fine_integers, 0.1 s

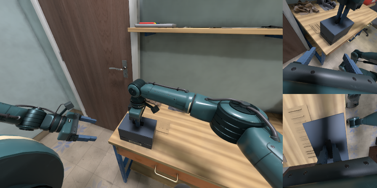R 430 161 895, 0 -1 -100, -100 -3 0, 15. L 309 341 910, 51 -57 -65, -75 -66 -1, 90. Base. Head 20 34. Camera 112 30 1309, 77 28 -57, 34 -94 0
42995,16143,89456,22567,-21803,110,1546,30894,34079,91011,23453,-10694,10951,8994,0,0,0,3514,6004

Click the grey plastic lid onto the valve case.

42968,16198,88760,22589,-21797,62,28,30888,34082,91011,23453,-10694,10952,8994,-2,-13,0,3511,6005
